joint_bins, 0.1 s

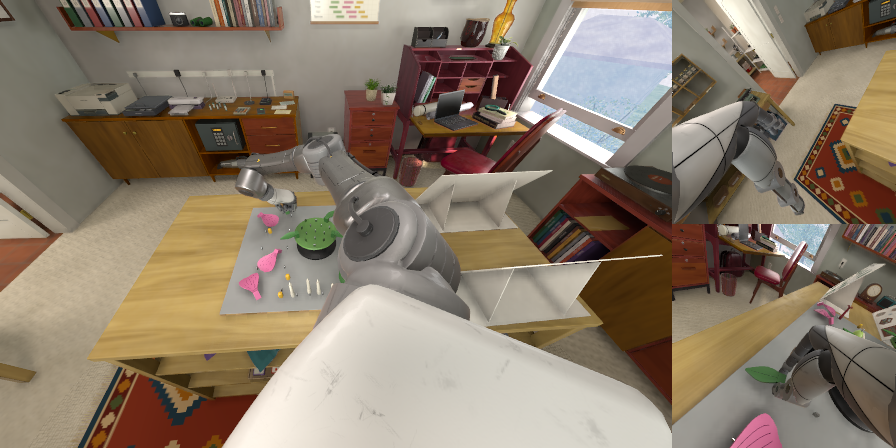R joints 53 63 -70 52 -120 90 -34, 586 -634 59, 15 -15 -98, -74 -68 0, 3, tips 16 36 134, 17 63 136, 7 47 77, -11 43 68. L joints 78 65 -45 129 73 -99 76, 588 191 483, 0 0 -100, -100 0 0, 104, tips 9 10 133, 25 -112 135, 6 -113 135, -11 -113 131. Torso joints 837. Base. Head -65 45. Camera 92 -75 698, 30 -64 -71, -90 -43 0

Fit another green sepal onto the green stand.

125 141 126 156 125 128 138 0 128 131 127 129 126 127 128 128 127 128 128 127 128 128 128 128 128 128 128 255 128 128 128 128 128 128 128 128 128 128 128 128 128 128 128 128 128 128
